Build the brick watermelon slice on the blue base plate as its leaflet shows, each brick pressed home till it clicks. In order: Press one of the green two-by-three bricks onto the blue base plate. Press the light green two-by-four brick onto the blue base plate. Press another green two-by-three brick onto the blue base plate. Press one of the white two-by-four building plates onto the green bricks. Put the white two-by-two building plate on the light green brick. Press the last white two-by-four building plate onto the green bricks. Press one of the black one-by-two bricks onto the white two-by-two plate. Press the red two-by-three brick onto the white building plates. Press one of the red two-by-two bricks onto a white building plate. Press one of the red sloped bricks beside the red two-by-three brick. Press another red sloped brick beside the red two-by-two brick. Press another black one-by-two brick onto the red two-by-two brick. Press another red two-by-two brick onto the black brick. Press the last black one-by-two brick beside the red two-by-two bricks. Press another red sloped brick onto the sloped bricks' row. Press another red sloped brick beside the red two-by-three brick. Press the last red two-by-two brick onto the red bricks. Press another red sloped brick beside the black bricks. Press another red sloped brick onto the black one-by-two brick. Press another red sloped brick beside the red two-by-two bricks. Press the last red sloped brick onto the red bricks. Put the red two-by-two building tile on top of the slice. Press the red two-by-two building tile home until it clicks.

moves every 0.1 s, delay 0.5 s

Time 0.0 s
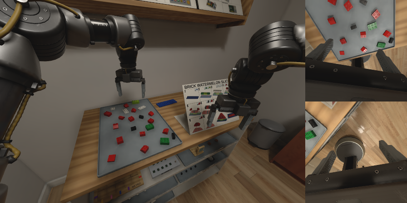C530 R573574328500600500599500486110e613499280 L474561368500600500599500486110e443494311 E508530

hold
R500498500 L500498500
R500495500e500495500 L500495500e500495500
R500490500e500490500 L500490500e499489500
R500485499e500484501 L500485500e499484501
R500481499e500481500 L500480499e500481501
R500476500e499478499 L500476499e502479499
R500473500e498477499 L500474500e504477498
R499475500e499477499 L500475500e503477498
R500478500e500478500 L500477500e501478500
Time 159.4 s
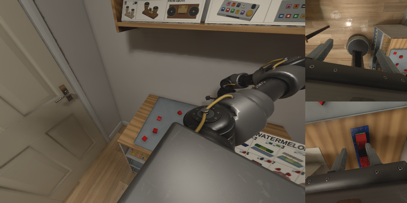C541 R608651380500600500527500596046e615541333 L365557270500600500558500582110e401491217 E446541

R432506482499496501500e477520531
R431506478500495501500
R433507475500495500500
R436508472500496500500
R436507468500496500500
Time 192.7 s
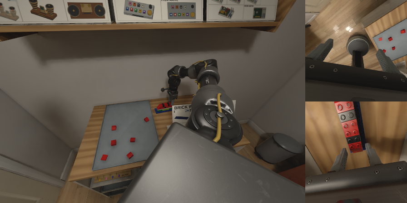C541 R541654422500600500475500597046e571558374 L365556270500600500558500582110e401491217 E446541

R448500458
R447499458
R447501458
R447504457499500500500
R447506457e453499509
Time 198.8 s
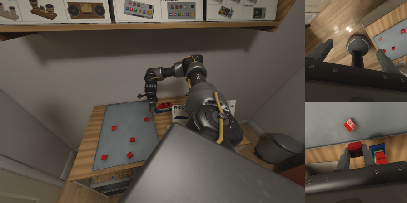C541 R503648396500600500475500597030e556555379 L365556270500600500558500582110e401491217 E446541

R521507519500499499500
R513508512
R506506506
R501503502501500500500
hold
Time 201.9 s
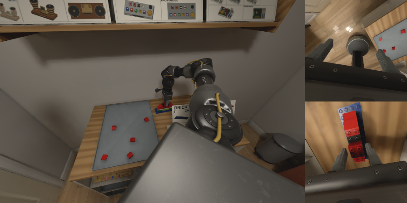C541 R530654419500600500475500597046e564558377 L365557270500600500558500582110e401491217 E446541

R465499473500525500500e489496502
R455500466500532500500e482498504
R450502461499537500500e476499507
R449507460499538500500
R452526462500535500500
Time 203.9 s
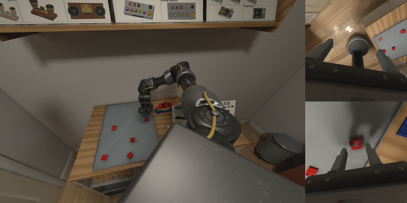C541 R488666386500600500573500568046e539565381 L365557270500600500558500582110e401491217 E446541

R500502500500500501460
R500501500500500500460
R499500500500500500466
hold
hold
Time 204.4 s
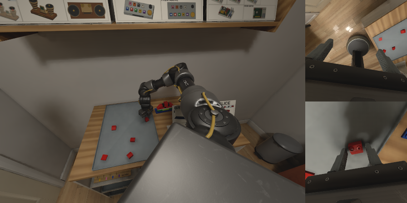C541 R488671386500600500573500568046e538567381 L365556270500600500558500582110e401491217 E446541

hold
hold
hold
R501493500
R501486500
R500478500
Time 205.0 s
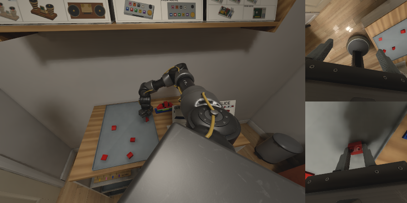C541 R488671386500600500573501568030e538567381 L365556270500600500558500582110e401491217 E446541

R503474501500499499500
R510476507500494499500
R520478514500487500500
R534467524500479500500
R546456532500472500500
R553465535500468500500
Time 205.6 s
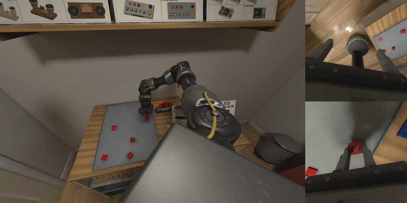C541 R488663386500600500573500568030e541563381 L365556270500600500558500582110e401491217 E446541

R555482536500467499500
R555494538500466499500
R552500537501468499500e522498492
R546503532501472500500
R537503526501476500500
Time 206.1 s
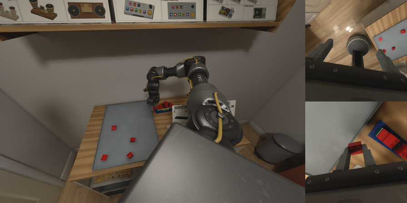C541 R507646400499600500539501592030e560556378 L365556270500600500558500582110e401491217 E446541

R527506518501483499500
R517508512501490499500
R508507507501495499500
R502504503500498500500
hold
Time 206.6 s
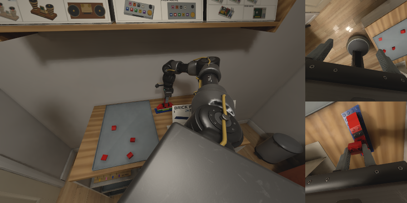C541 R533645418499600499485501599030e570556374 L365557270500600500558500582110e401491217 E446541

hold
hold
R500505499
R500510500
R499512500
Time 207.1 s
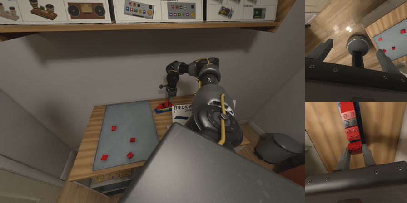C541 R538648421500600500475500597030e570556375 L365557270500600500558500582110e401491217 E446541

R498511500
R499508499
R499505499
R500504499
R500504500
R500508500
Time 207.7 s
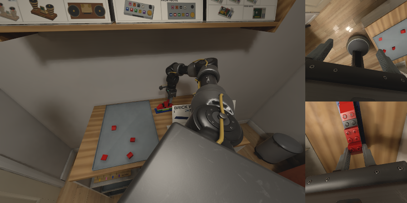C541 R537652421500600499475501597030e568558375 L365557270500600500558500582110e401491217 E446541

R500512500
R501511500
hold
hold
hold
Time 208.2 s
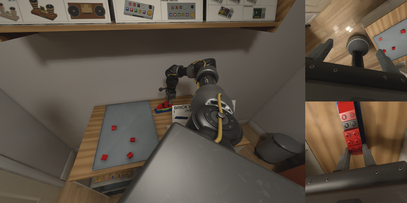C541 R537655421500600500476500597030e567559376 L365557270500600500558500582110e401491217 E446541

R501504500
R500499499500499500516
hold
R500500499500500500500
R501500500
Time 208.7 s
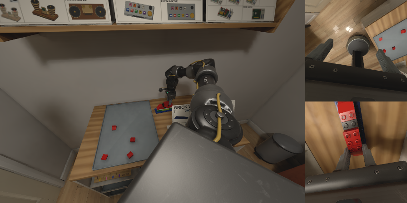C541 R537655422500600500476500597030e567559377 L365557270500600500558500582110e401491218 E446541

R500497500
R500493500
R500488500
R499481500
R497477498500499500500
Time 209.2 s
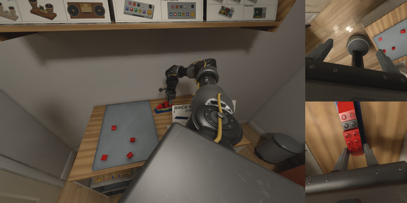C541 R537655421500600500475500597046e568559375 L365556270500600500558500582110e401491217 E446541

R488484493500495500500
R476493488500491500500
R461498482500486499500e485494505
R449500476500482499500e477494509
R441499472500480500500e470495509
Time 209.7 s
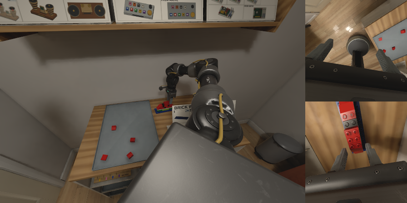C541 R537649421500600500475500597046e570557374 L365557270500600500558500582110e401491217 E446541

R441500470499479500500e466495510
R439500469499478500500e460494510
R440501469499478500500e455496508
R439505469500478501500e452497506
R439509471500478501500
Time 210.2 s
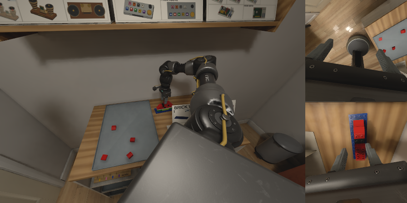C541 R518646412500600501453500588046e561554377 L365556270500600500558500582110e401491217 E446541

R439514470500478500500
R439517470500478500500
R439519470500478500500
R439520470500478501500
R440520470500478501500e439511483
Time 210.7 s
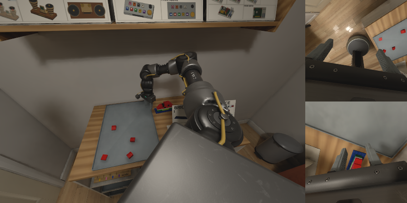C541 R486647395500600500422500562046e536553381 L365557270500600500558500582110e401491217 E446541

R441518470500478500500e438510477
R445514473500481500500e445509474
R452511476500483501500e454507475
R464509481500487501500e466507479
R474507487500490501500
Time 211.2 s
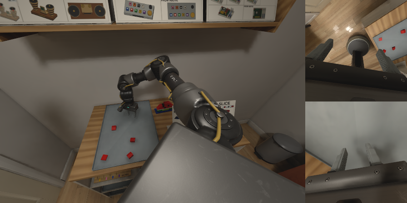C541 R454657379500600500403500526046e503559376 L365557270500600500558500582110e401491217 E446541

R485504493500494500500
R493503497
hold
hold
hold
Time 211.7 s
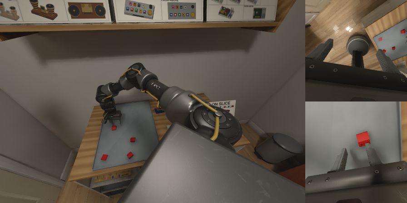C541 R429664367500600500400500495046e480563364 L365557270500600500558500582110e402491217 E446541

R500506500
R500512500
R500514500
R500511501
R501508500
R501504500500501501460
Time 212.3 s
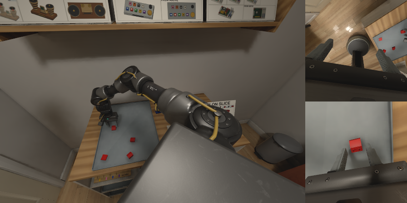C541 R425665365500600500400500491046e477564362 L365556270500600500558500582110e401491217 E446541

R500502500500501501460
R500501499500500500460
R500500499500500500463
hold
hold
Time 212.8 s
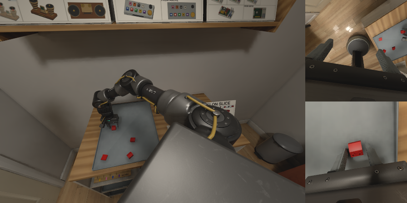C541 R426671365500600500400500491046e477568361 L365556270500600500558500582110e401491217 E446541

hold
hold
hold
R500493500
R500486500
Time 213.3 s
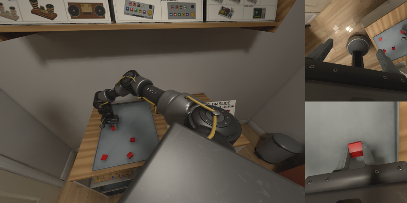C541 R425671365500600500400500492030e477568361 L365556270500600500558500582110e401491217 E446541

R501478500
R503474501500501500500
R512480506500505499500
R524490512500510499500
R539492521500516500500
R551489528500521500500
R559485532499524500500e559488526
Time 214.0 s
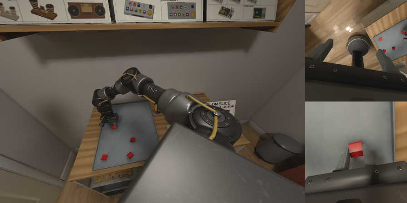C541 R426664365499600500400499492030e479562363 L365556270500600500558500582110e401491217 E446541

R562482532499526500500e562487522
R561480532500526500500e562487517
R562479532500526499500
R562481532500526499500
R562483533500526500500
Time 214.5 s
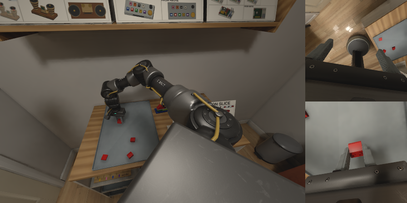C541 R444657375500600500402500519030e502558375 L365557270500600500558500582110e401491217 E446541

R561488532500525500500
R562492533500526499500
R560496532500526499500
R557499531500524500500e538501493
R551501527500521500500e530502493
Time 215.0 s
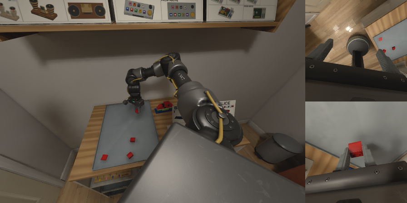C541 R477647393500600500422500563030e535553381 L365557270500600500558500582110e401491217 E446541

R543503523500518499500e522501496
R530506516501513499500
R518508510501508500500
R509507504500504500500
R503504502
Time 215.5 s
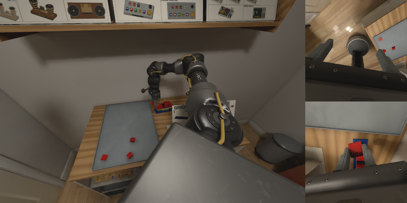C541 R509644411500600500459500591030e558554379 L365556270500600500558500582110e401491217 E446541

hold
hold
hold
R500504499
R500509499
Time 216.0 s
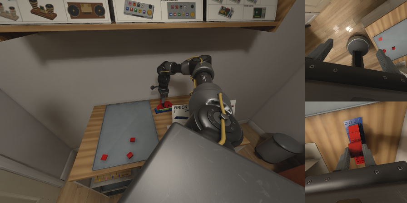C541 R521647417500600500476500597030e561555378 L365556270500600500558500582110e401491217 E446541

R501512500
R502511500
R502509500
R501506500501500500500
R500504500
R500504500
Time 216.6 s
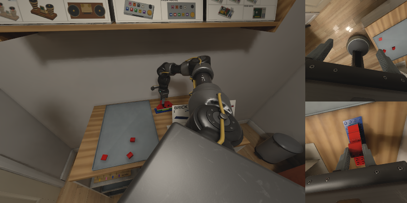C541 R521650417500600500475500597030e560556378 L365556270500600500558500582110e401491217 E446541

R500508500
R500512500
R500511500
hold
hold
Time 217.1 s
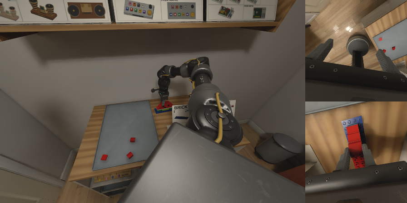C541 R522654417500600500475500597030e560558378 L365556270500600500558500582110e401491217 E446541

R500504499
R500499498499500500516
R500499499
R500500500
hold
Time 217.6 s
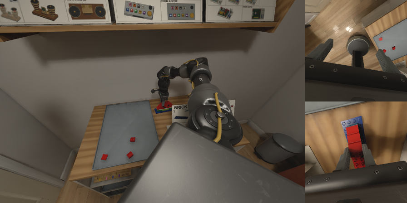C541 R522655418500600501475499597030e559558379 L365556270500600500558500582110e401491218 E446541

R500497499
R500493500
R500488501
R499481500500499500500
R497477497500498500500
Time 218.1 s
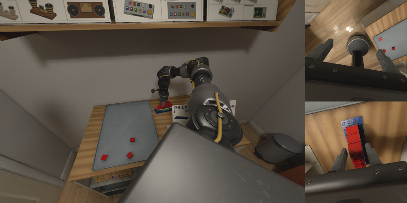C541 R522655417500600500475500597046e560558378 L365556270500600500558500582110e401491217 E446541

R492483489500495500500
R485492479500490500500
R475498466500483500500
R468501457500478499500e492496502
R463502451500475499500e486495505
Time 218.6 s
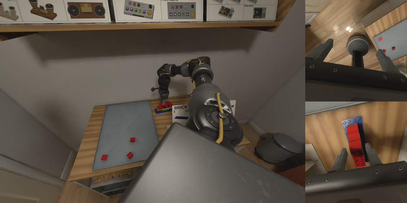C541 R521649416500600500475500597046e562556377 L365556270500600500558500582110e401491217 E446541

R460503447499474500500e478497506
R460509446499473500500e470500507
R459515446499473500500e462504508
R460521446499473500500e454507507
R459523446499473501500e448509505
